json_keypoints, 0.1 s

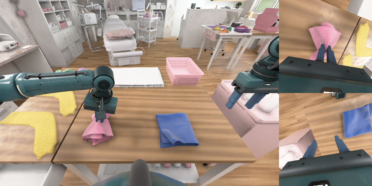R 392 -359 990, 0 0 -100, 1 100 0, 60. L 404 168 892, -1 27 -96, 0 96 27, 9. Base. Head 0 40. Camera 114 0 1279, 77 0 -64, 0 -100 0
{"right": {"points": [392.7, -358.3, 1109.9, 392.0, -398.9, 990.1, 392.5, -318.9, 989.7]}, "left": {"points": [404.9, 135.1, 1007.5, 403.5, 182.0, 896.1, 403.5, 153.7, 888.0]}, "base": [0.0, 0.0, 0.000], "head": [0.002, 0.700]}

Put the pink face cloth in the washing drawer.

{"right": {"points": [392.9, -358.2, 1109.9, 392.2, -398.7, 990.1, 392.8, -318.7, 989.7]}, "left": {"points": [404.6, 107.1, 991.4, 403.6, 162.7, 884.3, 403.4, 138.8, 875.0]}, "base": [0.0, -0.2, 0.000]}
